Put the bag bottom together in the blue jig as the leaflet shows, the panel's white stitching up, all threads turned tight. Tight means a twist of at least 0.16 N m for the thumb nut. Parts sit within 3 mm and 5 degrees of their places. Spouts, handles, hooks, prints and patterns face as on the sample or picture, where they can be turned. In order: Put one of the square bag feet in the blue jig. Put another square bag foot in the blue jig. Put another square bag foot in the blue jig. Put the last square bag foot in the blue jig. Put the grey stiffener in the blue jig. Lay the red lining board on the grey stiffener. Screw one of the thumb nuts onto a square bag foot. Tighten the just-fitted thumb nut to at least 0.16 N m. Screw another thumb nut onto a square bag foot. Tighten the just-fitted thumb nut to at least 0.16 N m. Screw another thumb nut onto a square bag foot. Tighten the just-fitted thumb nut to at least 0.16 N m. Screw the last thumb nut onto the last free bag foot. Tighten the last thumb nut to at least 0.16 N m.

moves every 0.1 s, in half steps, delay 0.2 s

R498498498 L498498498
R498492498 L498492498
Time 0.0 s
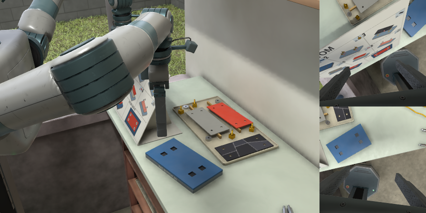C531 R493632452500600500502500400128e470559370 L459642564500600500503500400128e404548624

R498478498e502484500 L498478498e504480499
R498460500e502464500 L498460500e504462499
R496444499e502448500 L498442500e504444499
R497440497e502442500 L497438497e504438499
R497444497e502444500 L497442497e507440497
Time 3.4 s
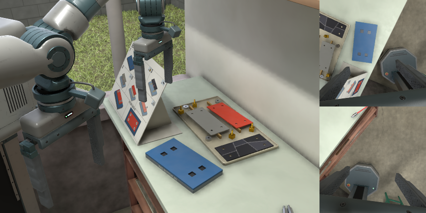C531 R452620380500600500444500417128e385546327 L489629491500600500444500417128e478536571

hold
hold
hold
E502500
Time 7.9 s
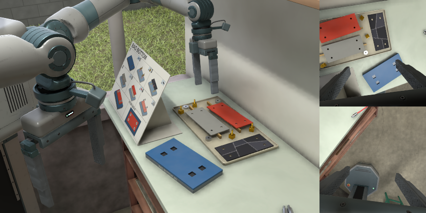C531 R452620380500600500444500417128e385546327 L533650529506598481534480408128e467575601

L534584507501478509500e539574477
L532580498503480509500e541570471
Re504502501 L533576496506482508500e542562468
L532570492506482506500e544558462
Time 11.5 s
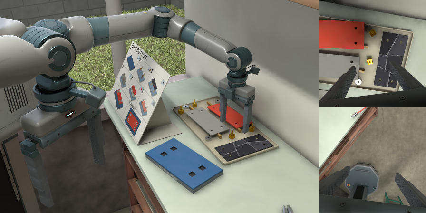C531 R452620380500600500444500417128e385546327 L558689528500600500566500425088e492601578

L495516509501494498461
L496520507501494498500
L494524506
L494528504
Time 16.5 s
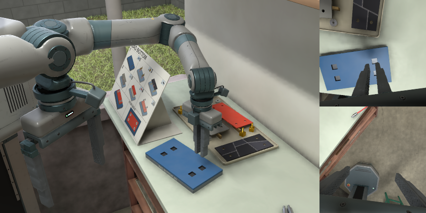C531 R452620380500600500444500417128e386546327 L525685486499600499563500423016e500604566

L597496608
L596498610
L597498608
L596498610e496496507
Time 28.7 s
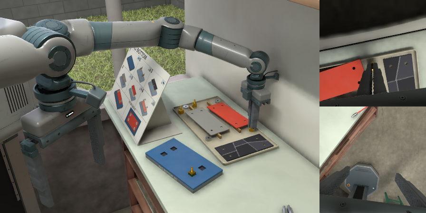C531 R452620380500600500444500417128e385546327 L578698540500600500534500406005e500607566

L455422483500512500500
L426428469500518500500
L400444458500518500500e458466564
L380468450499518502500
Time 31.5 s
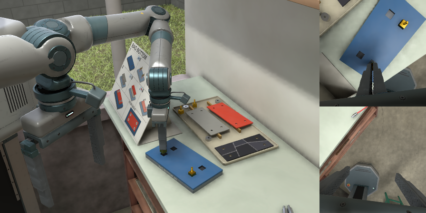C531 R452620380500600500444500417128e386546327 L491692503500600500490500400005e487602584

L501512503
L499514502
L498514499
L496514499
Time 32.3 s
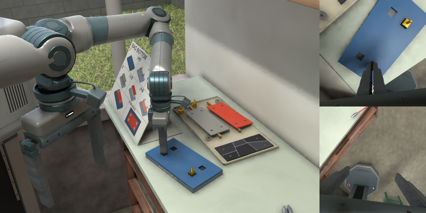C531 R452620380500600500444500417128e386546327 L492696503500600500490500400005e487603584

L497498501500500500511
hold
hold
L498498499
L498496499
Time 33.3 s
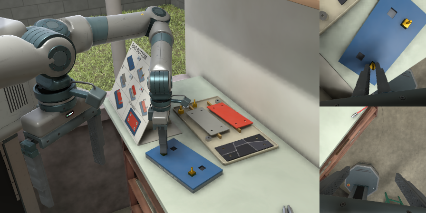C531 R452620380500600500444500417128e386546327 L492695503500600500490500400016e487603584

L554422545500496500500
L577426566500494500500
L589436582500494500500
L585452600500494500500
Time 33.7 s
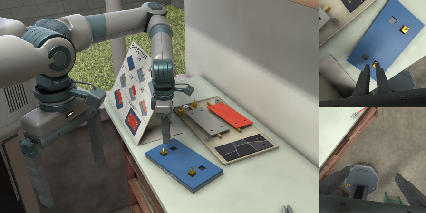C531 R452620380500600500444500417128e386546327 L496685506500600500492500400016e483599588

L574470615500494500500
L561484628501494498500
L550496635501494498500
L540504640501494498500e432480547
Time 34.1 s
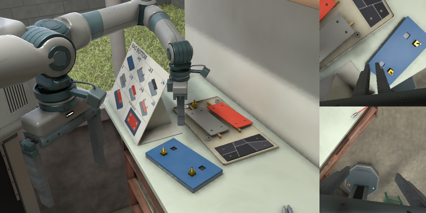C531 R452620380500600500444500417128e386546327 L510677521499600499495499400016e474593597

L533510642503494499500e433486543
L529516642503494499500
L524520643503494499500
L521522642
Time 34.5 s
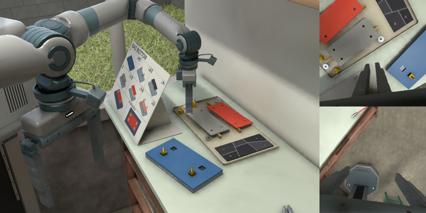C531 R452620380500600500444500417128e385546327 L517677543500600499498499400016e463590605

L520522644501494498500
L520522644
L519526641501494498500
L518534630
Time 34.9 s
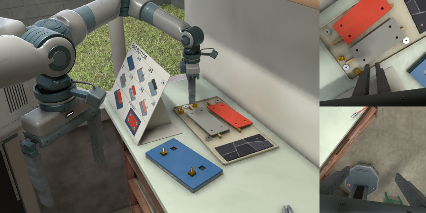C531 R452620380500600500444500417128e385546327 L522681565500600500501500400016e454587609

L515542614502494501500e497504501
L511544582e509512497
L506540551503496499500
L503526522
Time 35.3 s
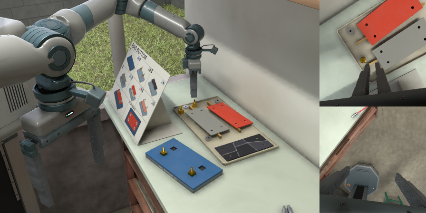C531 R452620380500600500444500417128e385546326 L525686586500600499504499400016e450586611

L499512508501498498500
L497502501
hold
hold
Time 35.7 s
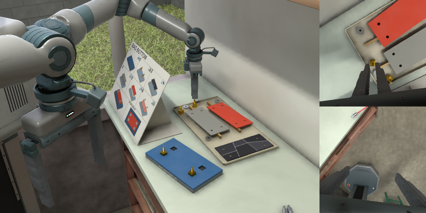C531 R452620380500600500444500417128e385546326 L526691593500600500505500400016e451587611

hold
L498504499500504500500
L498512499500508500500
L498522499500508500500
L498530499
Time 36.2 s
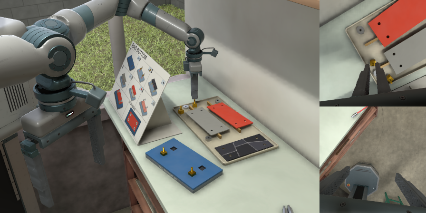C531 R452620380500600500444500417128e385546326 L526692593500600500506500400016e451587611

L498530499
L496526499
L498516499
hold
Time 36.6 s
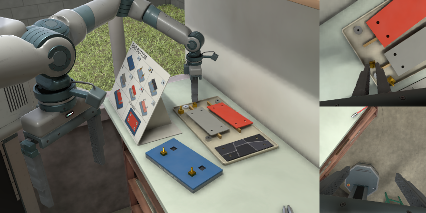C531 R452620380500600500444500417128e385546326 L526696593500600500502500400016e453588610

hold
hold
hold
L496498499500502500484
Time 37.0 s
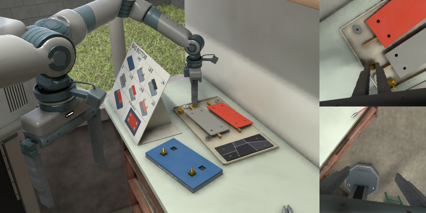C531 R452620380500600500444500417128e385546326 L526699593500600500502500400016e454588609

hold
hold
hold
L498490499
L498480499
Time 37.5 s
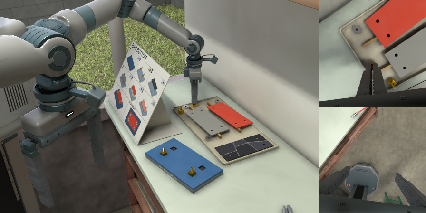C531 R452620380500600500444500417128e385546326 L526699593500600500501500400004e454588609

L498462499501498498500
L497446495501494498500
L499430477500488500500
L502424448500482500500
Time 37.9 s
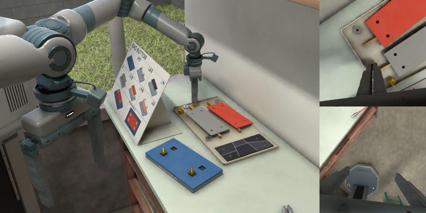C531 R452620380500600500444500417128e385546326 L526696593500600500502500400004e453588610

L508432412500478500500
L511450384500476500500
L513472365500478500500
L514486357500478500500
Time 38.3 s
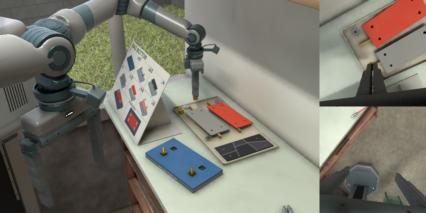C531 R452619380500600500444500417128e385546326 L527685584500600500511500401004e451586611

L510494356500478500500
L508496355500478500500
L504498354498478499500
L502498353498478499500
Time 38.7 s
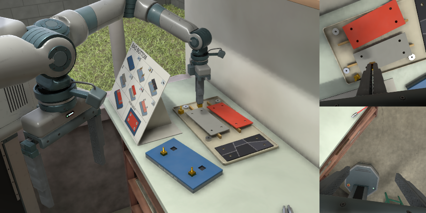C531 R452620380500600500444500417128e386546326 L529683562500600501523501403004e460588606

L498498354498478499500
L496498353500478500500
L491498356500478500500
L487498355498478499500e581526428
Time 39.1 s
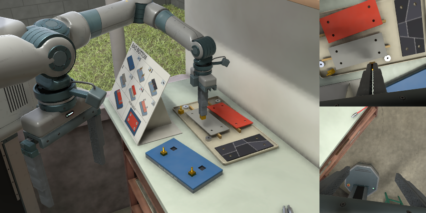C531 R452620380500600500444500417128e385546327 L530683539500600501535500406004e471592599

L483496355498478499500
L479496354498478499500
L474496355500480500500
L474500355500480500500
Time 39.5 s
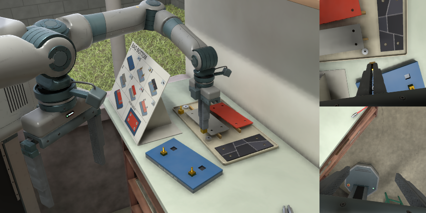C531 R452620380500600500444500417128e385546327 L529683516500600500546500411004e483597588

L474506361500480500500
L476514370498480499500
L480524396498482499500e550524413
L487534432498484499500
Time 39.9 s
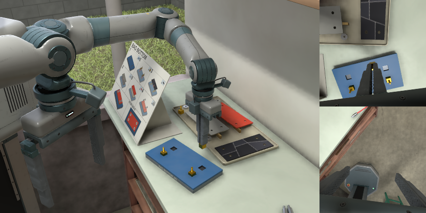C531 R452620380500600500444500417128e385546327 L525684493500600501556501417004e495601574

L492540466
L494538487
L495530496
hold
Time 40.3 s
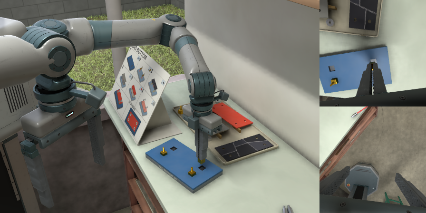C531 R452620380500600500444500417128e386546327 L523689482500600500562500422004e502605563

hold
hold
L498498499
hold
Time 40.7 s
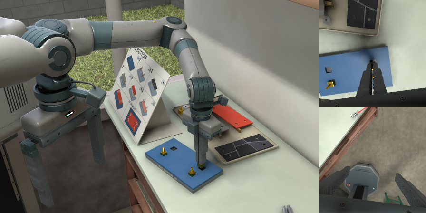C531 R452620380500600500444500417128e386546327 L523692482500600500562500422004e502606562

L498498499502498501500
L502500501
L504504501
L506508500500498500500
L502512501
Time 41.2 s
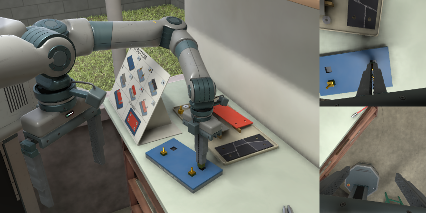C531 R452620380500600500444500417128e386546327 L523693482500600501563500422004e502607562

L500514500
L498512499
L498508499
hold
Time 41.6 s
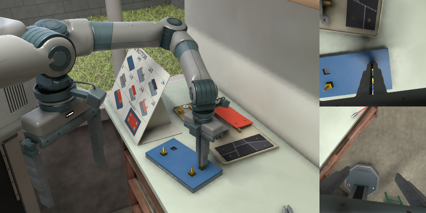C531 R452620380500600500444500417128e386546327 L524695482500600500564500423004e502607562

L497500501
hold
hold
hold
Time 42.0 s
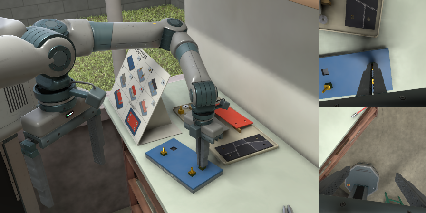C531 R452620380500600500444500417128e386546327 L524696482500600500564500423004e502608561

L498498499500500500512
hold
hold
hold
L498496499
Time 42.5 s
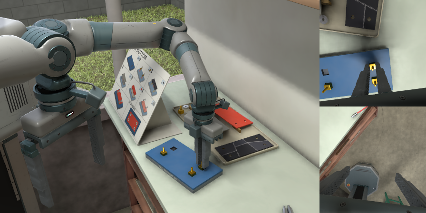C531 R452620380500600500444500417128e386546327 L524696482500600500564500423016e502608562

L498486499
L497472501
L498456506
L500446519
L505446550
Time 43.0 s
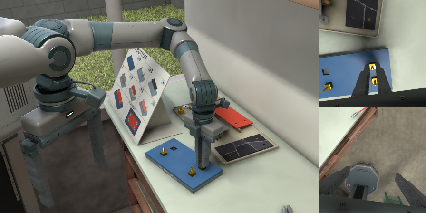C531 R452620380500600500444500417128e386546327 L524695482500600500564500423016e502607562

L512454586499498502500
L514470616
L517482632497498503500
L515492640
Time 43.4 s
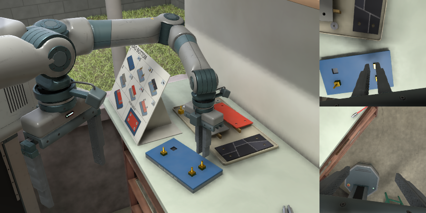C531 R452620380500600500444500417128e386546327 L525687488500600500564500423016e499604568

L514494642
L508496642499498502500
L502496642499498502500
L493496643499498504500
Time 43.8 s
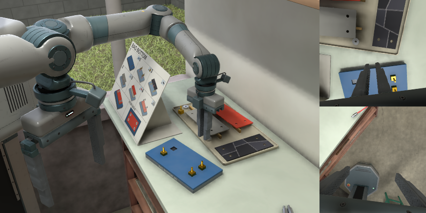C531 R452620380500600500444500417128e385546327 L528685510498600498564500423016e488600583

L483496642
L472496640
L462496639497498501500e413466564
L453496636e410470561
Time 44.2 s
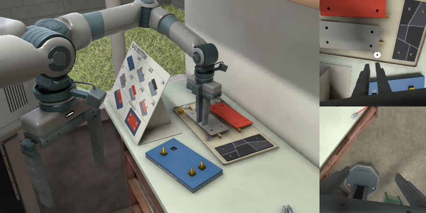C531 R452620380500600500444500417128e385546327 L528685532496600497565500424016e476595595

L445496634497498501500
L440498630499500502500
L436502629499498504500
L441512620
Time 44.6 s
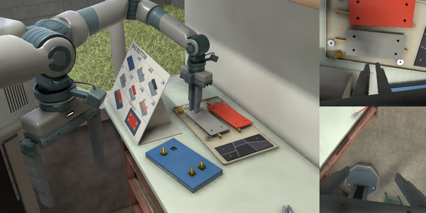C531 R452620380500600500444500417128e385546327 L522685554496600496565500424016e461589606

L446522606e437482525
L462530576499500502500
L474532546
L487522521
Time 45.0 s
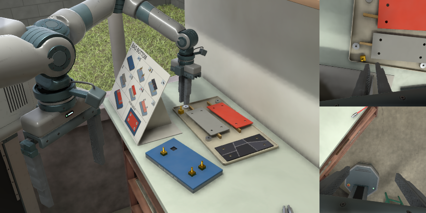C531 R452620380500600500444500417128e385546326 L513686573494600495566500425016e447584612

L493512508
hold
hold
hold
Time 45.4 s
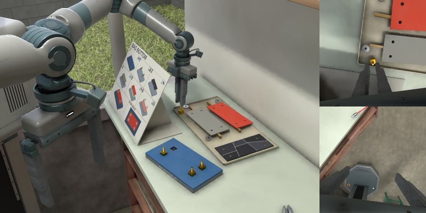C531 R452620380500600500444500417128e386546326 L510691579493600495566500425016e445584613

L498504499
L501514498498502499500
L501526498
L501532498
L498532499500502500500
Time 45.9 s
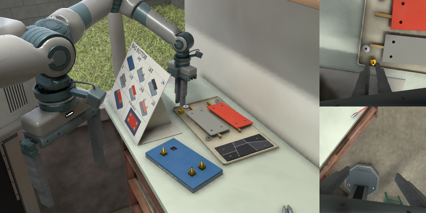C531 R452620380500600500444500417128e386546327 L510692579493600495566501425016e445584613

L498526499
L498516499
L498508499
hold
